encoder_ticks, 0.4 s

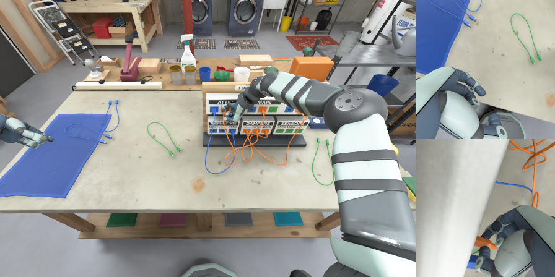R joints 113 24 42 61 23 -44 111, 673 -152 203, 58 72 -37, -39 -15 -91, 0, tips 9 30 89, 15 48 92, 5 38 53, -9 37 47. L joints 151 15 -43 85 -68 -53 70, 459 330 352, -19 -80 -57, -58 -38 72, 19, tips 14 -17 90, 14 -62 91, 5 -36 63, -8 -34 56. Torso joints 825. Base. Head -8 49. Camera 127 -11 676, 65 -10 -75, -15 -99 0
3328,2321,2521,2747,2311,1544,3309,0,9,30,89,15,48,92,5,38,53,-9,37,47,3771,2223,1555,3021,1274,1450,2850,19,14,-17,90,14,-62,91,5,-36,63,-8,-34,56,825,0,0,2048,1952,2602

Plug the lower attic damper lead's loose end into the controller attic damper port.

3308,2306,2502,2682,2285,1490,3265,0,18,51,77,21,27,76,5,38,53,-9,37,47,3766,2225,1561,3014,1275,1449,2854,19,14,-17,90,14,-62,91,5,-36,63,-8,-34,56,825,0,0,2048,1952,2602
